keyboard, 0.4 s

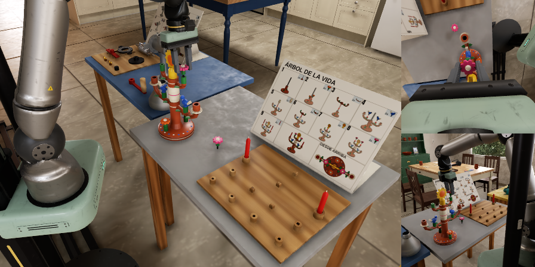R -60 426 922, 8 99 -13, -84 0 -55, 35. Base. Camera 1514, 0 60 80, 100 1 0

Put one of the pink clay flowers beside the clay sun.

> f9 x5
